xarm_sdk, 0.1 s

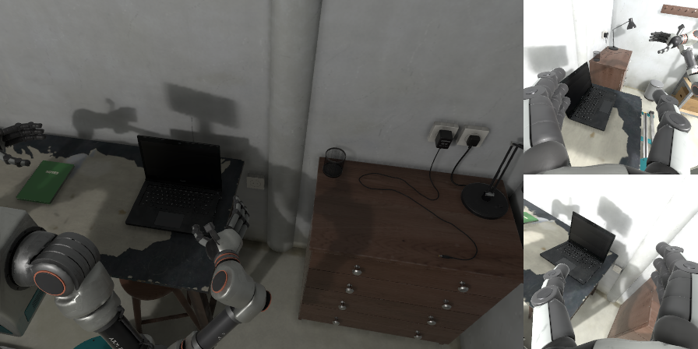R 325 -508 353, 89 37 -24, 44 -81 38, 120, tips 0 -70 146, 23 68 147, 0 68 147, -23 68 147. L 456 101 389, 26 -95 -15, -96 -27 4, 120, tips 0 70 145, 23 -68 147, 0 -68 147, -23 -68 147. Base. Camera -228 -725 1225, 63 11 -76, 17 -98 0
right.set_servo_cartesian([325.1, -508.5, 353.4, 122.5, -63.0, 83.1])
right.set_gripper_position(812)
right.move_thumb(0.0, -70.3, 145.6)
right.move_index(23.0, 67.9, 147.2)
right.move_middle(0.0, 67.9, 147.2)
right.move_ring(-23.0, 67.9, 147.2)
left.set_servo_cartesian([455.5, 101.2, 389.1, 163.7, -81.3, -58.3])
left.set_gripper_position(812)
left.move_thumb(0.0, 70.2, 145.4)
left.move_index(23.0, -67.9, 147.0)
left.move_middle(0.0, -67.9, 147.0)
left.move_ring(-23.0, -67.9, 147.0)
base.move(0.0, 0.0, 0.0)

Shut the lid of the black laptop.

right.set_servo_cartesian([355.7, -492.3, 346.8, 131.9, -62.9, 71.7])
right.set_gripper_position(697)
right.move_thumb(0.0, -60.3, 144.6)
right.move_index(23.0, 57.9, 146.2)
right.move_middle(0.0, 57.9, 146.2)
right.move_ring(-23.0, 57.9, 146.2)
left.set_servo_cartesian([466.0, 95.1, 367.5, 149.0, -75.4, -40.8])
left.set_gripper_position(685)
left.move_thumb(0.0, 60.2, 145.4)
left.move_index(23.0, -56.9, 147.0)
left.move_middle(0.0, -56.9, 147.0)
left.move_ring(-23.0, -56.9, 147.0)
